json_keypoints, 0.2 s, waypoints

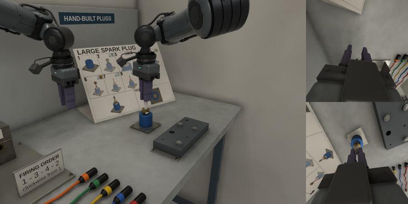R 438 -224 119, 0 0 -100, -90 -43 0, 11. L 441 40 112, 0 0 -100, -85 -52 0, 33. Base. Camera -300 -93 387, 91 -19 -36, -20 -98 1
{"right": {"points": [438.4, -224.6, 238.9, 452.4, -217.4, 118.9, 424.4, -230.8, 118.8]}, "left": {"points": [440.9, 40.1, 232.2, 418.3, 26.0, 112.2, 463.3, 53.6, 112.1]}, "base": [0.0, 0.0, 0.000]}

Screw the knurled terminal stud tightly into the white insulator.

{"right": {"points": [439.1, -224.6, 238.9, 454.8, -211.1, 118.9, 423.0, -237.1, 118.8]}, "left": {"points": [440.8, 39.9, 232.1, 418.2, 25.7, 112.2, 463.2, 53.4, 112.0]}, "base": [-0.2, 0.1, 0.000]}
